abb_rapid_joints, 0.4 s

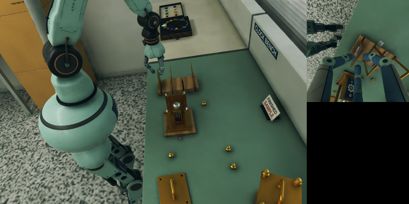R joints -11 24 130 -3 22 34, 359 71 124, 0 -1 -100, 94 -35 0, 28, tips 0 -22 147, 19 11 146, -19 11 147. Torso joints 322. Base. Camera 121 -826 755, 15 73 -66, 93 -34 -17
MoveAbsJ [-11.3,24.3,130.3,-2.7,22.0,34.2], vmax, fine, tool0;
g_MoveTo 28.4;
Set_thumb [0.0,-22.4,146.7];
Set_index [19.3,11.0,146.4];
Set_middle [-19.1,10.9,146.8];
Set_torso [321.9];
Set_base [0.0,0.0,0.0];

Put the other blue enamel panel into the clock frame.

MoveAbsJ [-11.3,26.3,130.5,-3.0,19.7,34.5], vmax, fine, tool0;
g_MoveTo 29.5;
Set_thumb [0.0,-22.8,146.6];
Set_index [20.1,11.3,146.4];
Set_middle [-19.9,11.2,146.9];
Set_base [-0.1,0.1,0.0];
